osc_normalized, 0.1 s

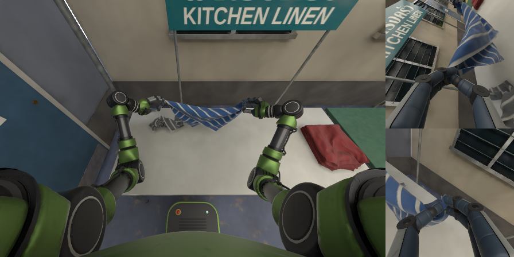R 662 -316 1150, 88 33 -34, 46 -76 45, 0, tips 0 -17 142, 12 -4 144, -12 -4 143. L 664 172 1151, 55 -82 -18, -32 -1 -95, 0, tips 0 2 143, 12 4 144, -12 -4 148. Base. Head 0 55. Camera 106 -1 1678, 57 0 -82, 0 -100 0

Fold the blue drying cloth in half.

[0.003, 0.014, -0.002, 0.000, 0.000, 0.000, 1.00, 0.000, 0.000, 0.000, 0.000, 0.000, 0.000, 0.000, 0.000, 0.000, 0.002, 0.016, -0.005, 0.000, 0.000, 0.000, 1.00, 0.000, 0.000, 0.000, 0.000, 0.000, 0.000, 0.000, 0.000, 0.000, 0.001, -0.018, 0.001, 0.000, 0.000]
